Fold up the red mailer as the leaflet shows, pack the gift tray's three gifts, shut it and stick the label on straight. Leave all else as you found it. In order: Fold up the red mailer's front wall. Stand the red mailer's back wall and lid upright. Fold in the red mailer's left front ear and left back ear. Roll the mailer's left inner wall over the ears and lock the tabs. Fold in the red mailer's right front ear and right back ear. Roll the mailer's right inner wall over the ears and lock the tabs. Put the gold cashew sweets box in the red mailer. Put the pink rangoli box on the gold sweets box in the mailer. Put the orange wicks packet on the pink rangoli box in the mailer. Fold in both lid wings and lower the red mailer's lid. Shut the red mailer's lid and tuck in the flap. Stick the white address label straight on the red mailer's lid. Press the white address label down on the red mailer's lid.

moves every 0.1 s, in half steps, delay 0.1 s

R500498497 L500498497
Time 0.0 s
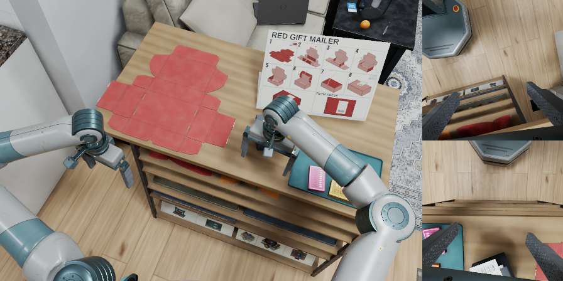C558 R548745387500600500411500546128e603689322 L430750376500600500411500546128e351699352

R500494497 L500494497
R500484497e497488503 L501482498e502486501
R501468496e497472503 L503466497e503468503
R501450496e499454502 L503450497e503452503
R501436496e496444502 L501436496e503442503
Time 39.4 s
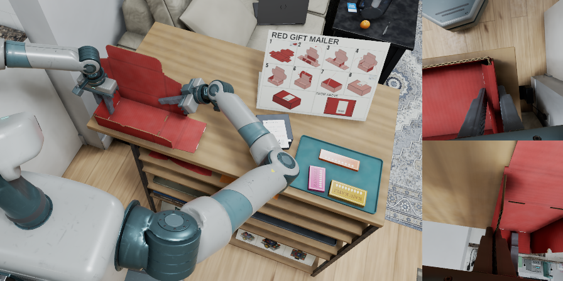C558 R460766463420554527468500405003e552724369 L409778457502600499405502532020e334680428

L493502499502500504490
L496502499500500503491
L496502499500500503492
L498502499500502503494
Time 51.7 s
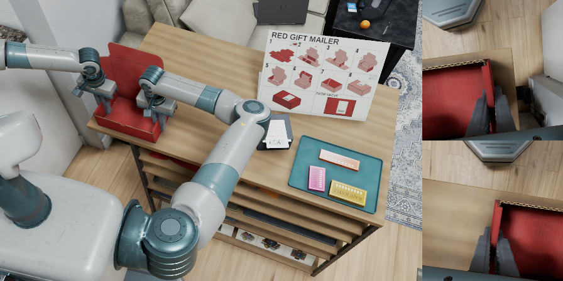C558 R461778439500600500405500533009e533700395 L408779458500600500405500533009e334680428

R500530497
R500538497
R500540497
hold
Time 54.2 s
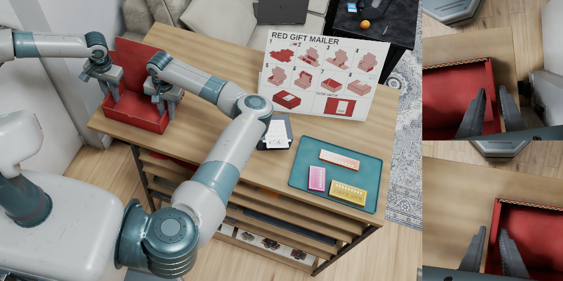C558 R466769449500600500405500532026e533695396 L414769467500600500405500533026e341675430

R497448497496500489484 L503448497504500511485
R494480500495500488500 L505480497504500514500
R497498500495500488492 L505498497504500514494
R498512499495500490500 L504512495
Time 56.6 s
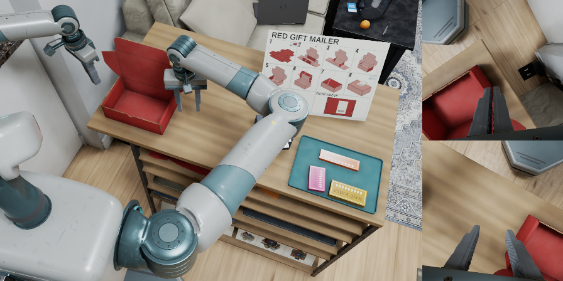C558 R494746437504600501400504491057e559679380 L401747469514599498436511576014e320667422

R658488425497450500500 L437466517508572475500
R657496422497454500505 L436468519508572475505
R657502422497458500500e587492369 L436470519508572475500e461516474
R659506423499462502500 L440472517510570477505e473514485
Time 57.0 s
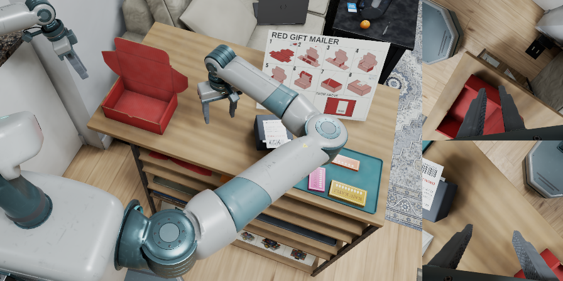C558 R516744427503600501406503467076e573679365 L393742471524597494467514593024e313670418

R658508425499462502500 L458478511507550482500e484510491
R656508424500464500500 L476488506e497506497
R656510421498462499500
R657510422498462499500
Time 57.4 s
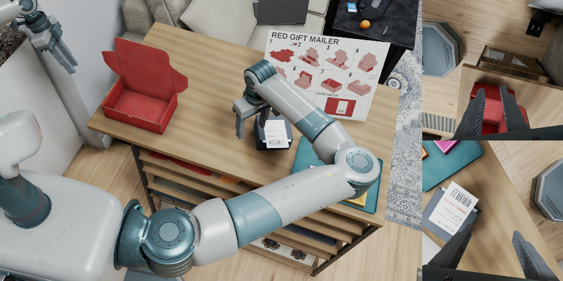C558 R545746414502600501416502445076e587677337 L385739474533594489499512599029e308671415

R657508422497462500500
R656508424499464502500 L500498497
R655508422500464500500
R656508424500462500500
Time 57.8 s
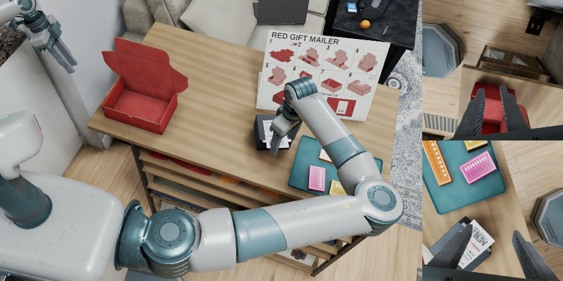C558 R567747404501600500428501431076e591677322 L385738474533594489499512599029e308671415

R656508424500462500500
R656508424500462500500
R655508422500462500500
R653512424500464500500 L498498499500502500500
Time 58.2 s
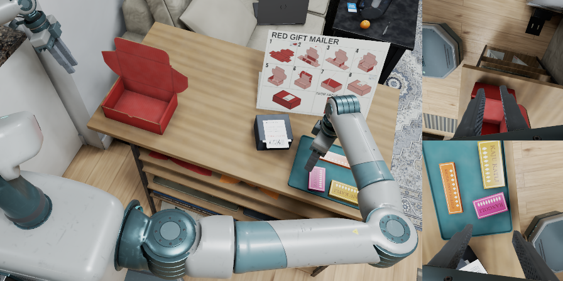C558 R593749392500600500444500417076e593676306 L385738474533594489499512599029e309671415

R645526427501466498500
R630546435500468497500
R592580452500478497500
R553600472500486497500
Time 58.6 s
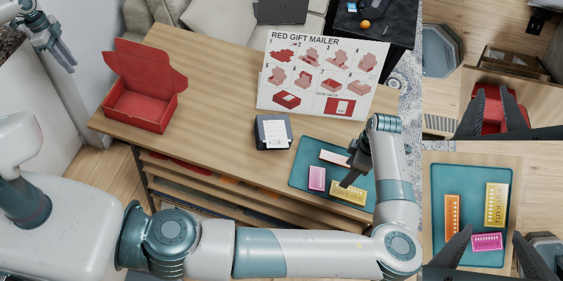C558 R617753381499600500461500408076e593676299 L385738474532594489500512599029e309671415

R522584487
R507550495
hold
hold
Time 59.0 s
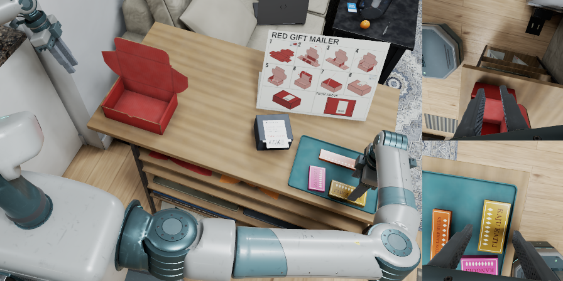C558 R624767377500600500467500406076e593679300 L385738474532594489500512599029e309671416

hold
hold
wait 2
R494496500 L496500499
hold
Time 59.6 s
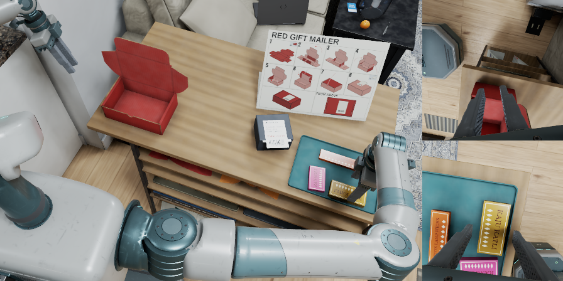C558 R624767377500600500466500406076e593679300 L385738474532594489500512599029e309671416

hold
hold
R498496499
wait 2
R497520500
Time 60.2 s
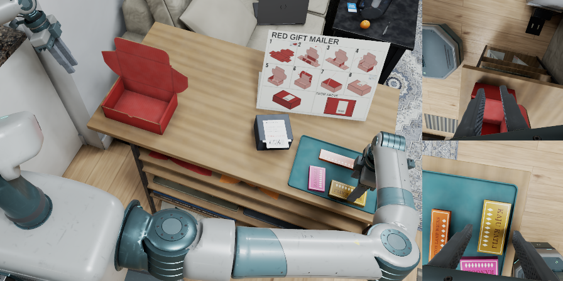C558 R623767377500600500467500406076e593679300 L385738474532594489500512599029e309671415

R496542502
R494554500e502510525
R496550502
R497534500
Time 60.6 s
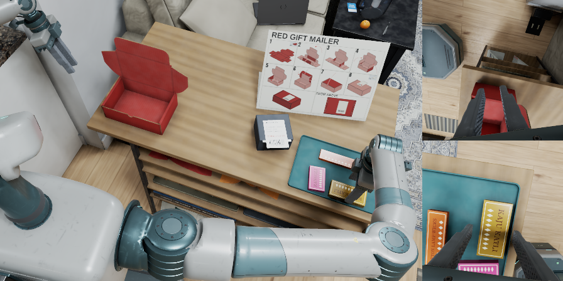C558 R623772378500600500467500406076e593680302 L385738474532594489500512599029e309671415

R497520500
R502508510
R506502521
R506504521
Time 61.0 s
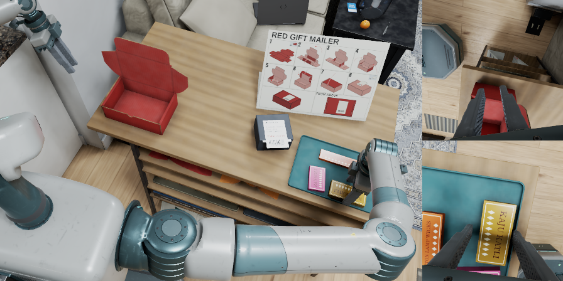C558 R623777379500600500467500406076e593681305 L385738474532594489500512599029e309671415

R504506514
R500506503 L498500499
R498504499500500500477
hold
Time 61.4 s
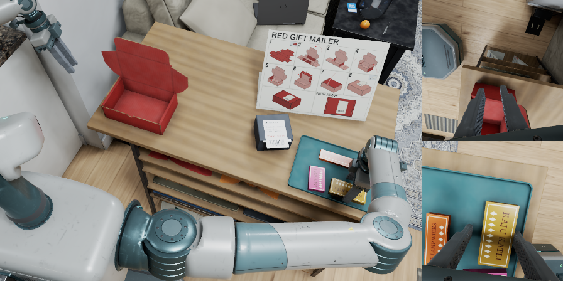C558 R624779381500600500466500406075e592682307 L385739474532594489500512599029e309671415

hold
hold
R498492499
R498454499500500500494
R494410500
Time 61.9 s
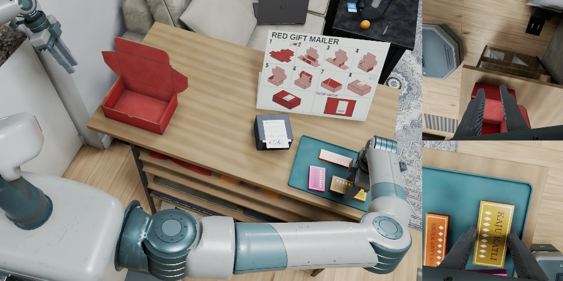C558 R624779381500600500466500406058e592682307 L385739474532594489500512599029e309671415

R478376507
R454366516
R419388533
R387418548
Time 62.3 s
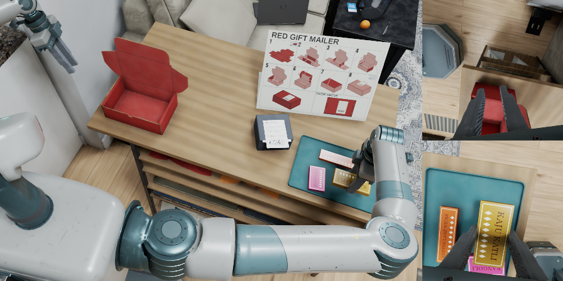C558 R622763382500600501466501406058e593678303 L385738474532594489500512599029e309671415

R360448561
R346466565e499496550
R339476567
R336480567
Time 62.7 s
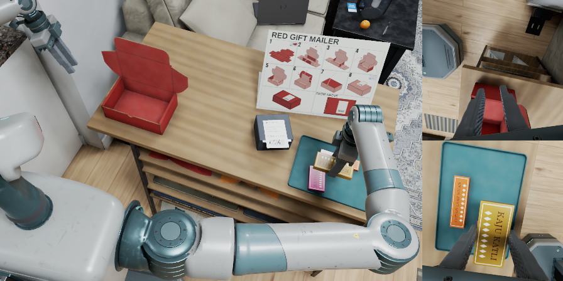C558 R599752392501600500466500406058e593676308 L385739474532594489500512599029e309671415

R336482567
R338484568
R338484568e481504608
R339484567e476500614
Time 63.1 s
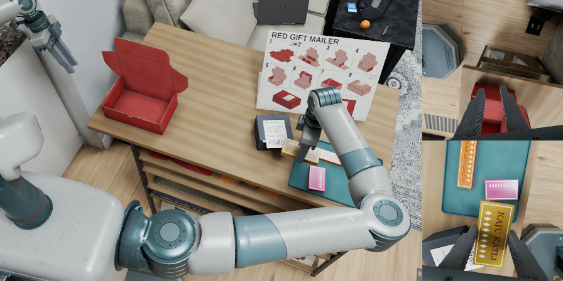C558 R573750404501600500466500406058e591677322 L385739474532594489500512599029e309671415

R339482567
R339482567
R338482568502498501500
R338482568
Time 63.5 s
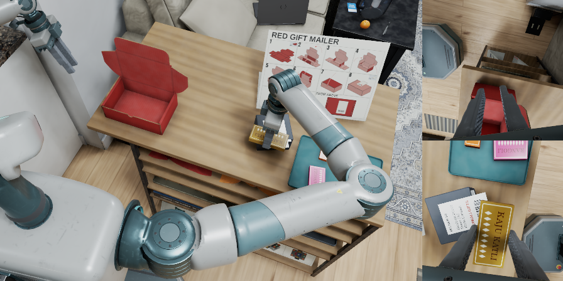C558 R551748413500600500466500406058e587677336 L385739474532594489500512599029e309671415

R339482567e434500634
R339484567e422494639
R337488566 Le505500504
R337492566e406500630
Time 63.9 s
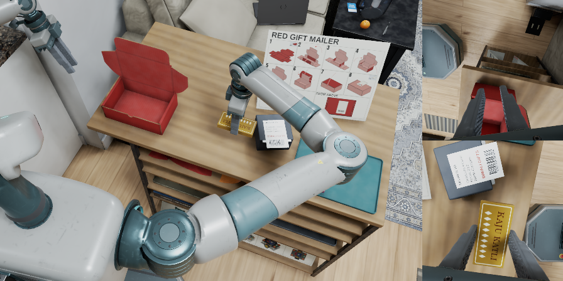C558 R522745426500600500467500406058e574677363 L385739474532594489500512599029e309672415

R339498564
R338508561
R338514561
R338520561
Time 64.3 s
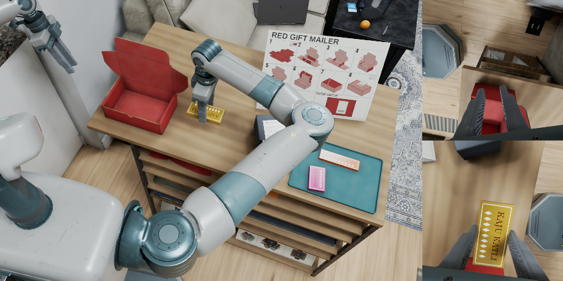C558 R496746436500600500467500406058e557678382 L384739474532594489500512599029e309672415

R340526560
R340530560e360522588
R341532558e354518580
R341534558e344518574
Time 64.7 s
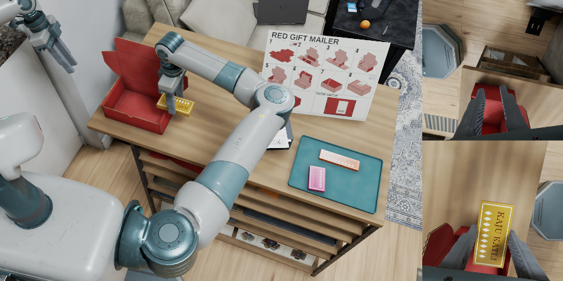C558 R473749445500600499467500406058e541681394 L384739474532594489500512599029e309672415

R341534558e340520562
R349534555503498500500
R391522538
R440512520
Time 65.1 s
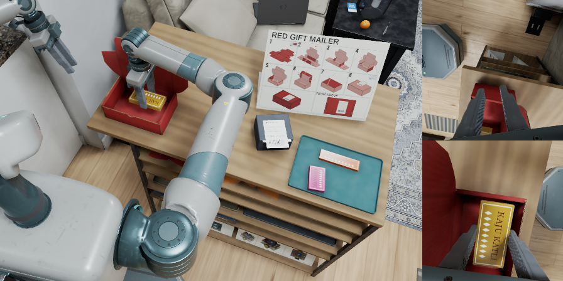C558 R447755455500600499467499406058e516684405 L384739474532594489500512599029e309671415

hold
hold
hold
hold
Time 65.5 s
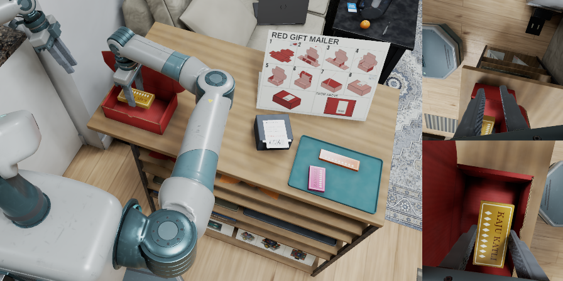C558 R439757457500600500468501405058e508685406 L385739474532594489500512599029e309671415

hold
hold
hold
R504496495
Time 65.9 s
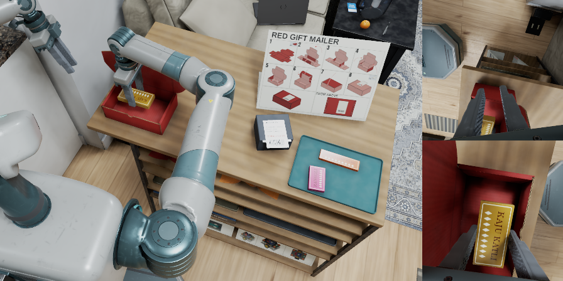C558 R439757458500600500468500405058e508685406 L384739474533594489500512599029e309671415

hold
hold
R503498497
hold
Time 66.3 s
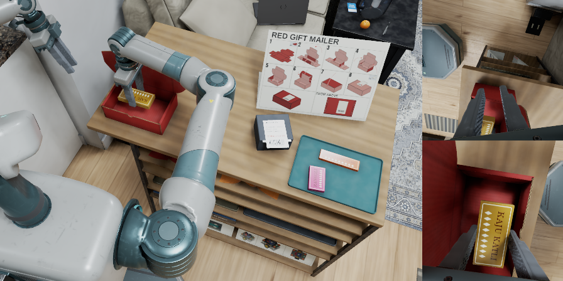C558 R440757457500600500468500405058e508685406 L384739474532594489500512599029e309671415

hold
R501536496
R500574497
R498606496
R500610497
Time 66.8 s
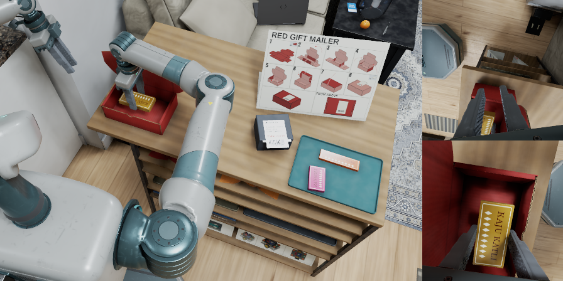C558 R439766457500600500468500405058e507691406 L384739474532594489500512599029e309671415

R500590497e482552493
R500564497e485536495
R503534497e487520499
R501516496500502500514e494508498
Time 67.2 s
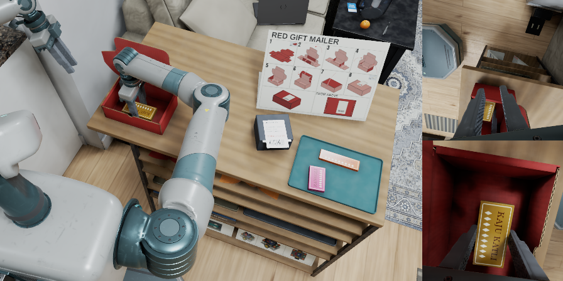C558 R439779457500600500468500405058e505697405 L384739474532594489500512599029e309671415

Re492504501
hold
R501498498
R501488498
